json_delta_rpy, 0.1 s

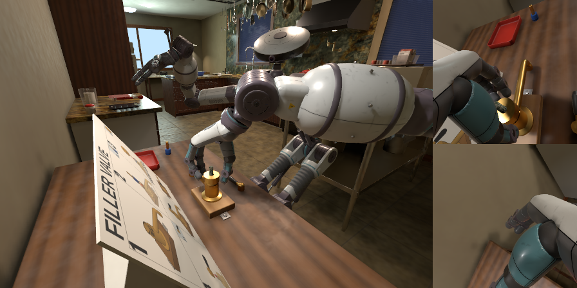R 751 -230 333, 62 69 -36, 54 -72 -44, 119, tips 21 -14 152, 30 130 154, 6 130 155. L 692 341 93, 0 1 -100, -59 80 1, 50, tips 22 -23 153, 34 -94 155, 9 -94 155. Camera 886 757 375, -41 -82 -39, -89 45 -1

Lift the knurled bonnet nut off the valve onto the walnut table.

{"left": {"position": {"x": -0.1, "y": -0.4, "z": 0.2}, "rotation": {"roll": 0.0, "pitch": 0.2, "yaw": -9.7}}}
